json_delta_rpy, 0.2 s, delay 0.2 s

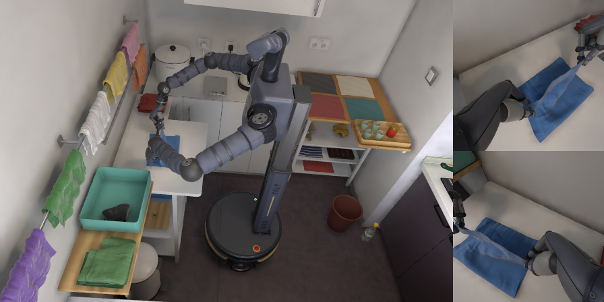R 564 -148 79, -46 36 -81, 89 21 -41, 0, tips 11 41 125, 17 50 125, 6 45 63, -10 43 56, -22 42 51. L 530 60 79, -45 -38 -81, -89 18 41, 0, tips 15 -40 126, 18 -53 126, 6 -45 63, -10 -43 56, -22 -42 51. Base. Camera 257 1202 1370, -4 -69 -73, -99 -4 9

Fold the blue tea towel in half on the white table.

{"right": {"position": {"x": 12.2, "y": 0.1, "z": -12.8}, "rotation": {"roll": -0.1, "pitch": 2.2, "yaw": -0.1}}, "left": {"position": {"x": 11.6, "y": 0.0, "z": -12.1}, "rotation": {"roll": -0.4, "pitch": 2.3, "yaw": 0.4}}}
